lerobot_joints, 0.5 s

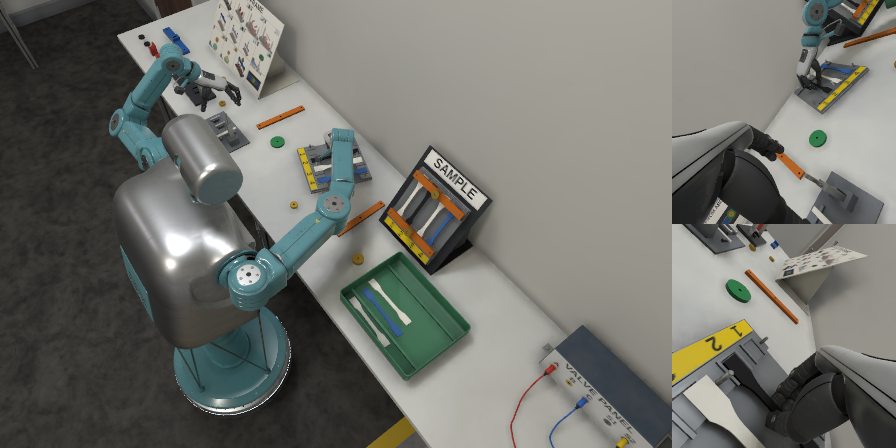R joints 96 -8 -86 46 89 -49 -23, 621 145 26, 13 1 -99, 32 95 5, 7, tips 15 34 124, 21 56 126, 4 56 126. L joints -7 68 62 124 94 -97 0, 369 439 172, 0 0 -100, -94 34 0, 96, tips 15 12 123, 21 -106 124, 4 -106 125. Torso joints 210. Base. Camera -36 -774 1281, 33 45 -83, 81 -59 0
{"right_j1.pos": 95.7, "right_j2.pos": -8.5, "right_j3.pos": -85.7, "right_j4.pos": 45.6, "right_j5.pos": 89.2, "right_j6.pos": -49.4, "right_j7.pos": -22.7, "right_grip.pos": 7, "right_thumb_x.pos": 14.7, "right_thumb_y.pos": 34.2, "right_thumb_z.pos": 124.3, "right_index_x.pos": 20.9, "right_index_y.pos": 55.8, "right_index_z.pos": 125.6, "right_middle_x.pos": 3.6, "right_middle_y.pos": 56.0, "right_middle_z.pos": 125.7, "left_j1.pos": -7.1, "left_j2.pos": 68.4, "left_j3.pos": 61.6, "left_j4.pos": 123.7, "left_j5.pos": 93.9, "left_j6.pos": -97.4, "left_j7.pos": 0.1, "left_grip.pos": 100, "left_thumb_x.pos": 15.2, "left_thumb_y.pos": 12.0, "left_thumb_z.pos": 123.1, "left_index_x.pos": 21.2, "left_index_y.pos": -105.7, "left_index_z.pos": 124.2, "left_middle_x.pos": 4.1, "left_middle_y.pos": -106.2, "left_middle_z.pos": 125.3, "t1.pos": 210.3, "forward.pos": 0.0, "left.pos": 0.0, "turn_left.pos": 0.0}

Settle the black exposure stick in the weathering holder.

{"right_j1.pos": 95.6, "right_j2.pos": -8.9, "right_j3.pos": -85.6, "right_j4.pos": 44.8, "right_j5.pos": 89.3, "right_j6.pos": -49.4, "right_j7.pos": -23.2, "right_grip.pos": 16, "right_thumb_x.pos": 14.7, "right_thumb_y.pos": 29.5, "right_thumb_z.pos": 124.4, "right_index_x.pos": 21.0, "right_index_y.pos": 60.5, "right_index_z.pos": 125.8, "right_middle_x.pos": 3.6, "right_middle_y.pos": 60.8, "right_middle_z.pos": 125.8, "left_j1.pos": -7.1, "left_j2.pos": 68.4, "left_j3.pos": 61.5, "left_j4.pos": 123.7, "left_j5.pos": 93.9, "left_j6.pos": -97.4, "left_j7.pos": 0.1, "left_grip.pos": 100, "left_thumb_x.pos": 15.2, "left_thumb_y.pos": 12.0, "left_thumb_z.pos": 123.1, "left_index_x.pos": 21.2, "left_index_y.pos": -105.7, "left_index_z.pos": 124.2, "left_middle_x.pos": 4.1, "left_middle_y.pos": -106.2, "left_middle_z.pos": 125.3, "t1.pos": 210.3, "forward.pos": 0.0, "left.pos": 0.1, "turn_left.pos": 0.0}
